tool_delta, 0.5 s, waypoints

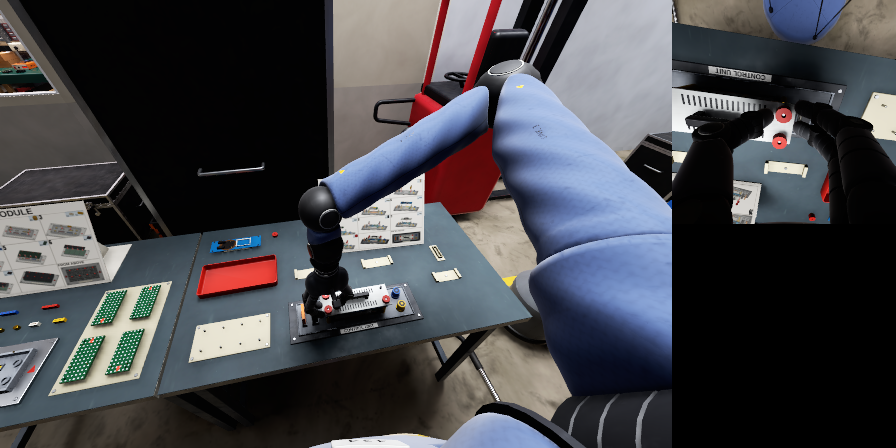R -24 666 359, 0 100 0, -96 0 -27, 26, tips 0 -25 176, 15 23 178, -15 23 178. Base. Head -12 43. Camera 777, 0 68 73, 100 0 0

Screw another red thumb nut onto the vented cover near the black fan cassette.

R499502501500500390501t500500500i500500500m500500500 B500500500 E499500
